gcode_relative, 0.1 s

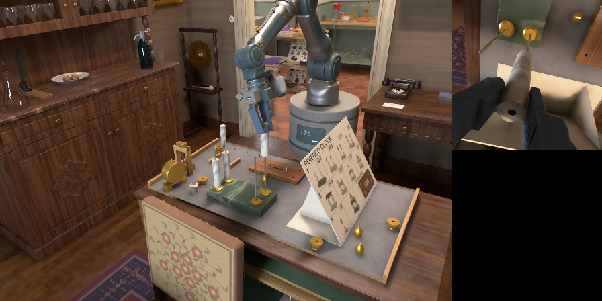R 652 42 315, 2 29 -96, -100 7 0, 26. Base. Camera 1615 580 796, -71 -54 -45, -58 81 -6

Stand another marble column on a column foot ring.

G91 G1 X0.2 Y0.1 Z-13.8 A0.0 B0.0 C0.0 S0.2
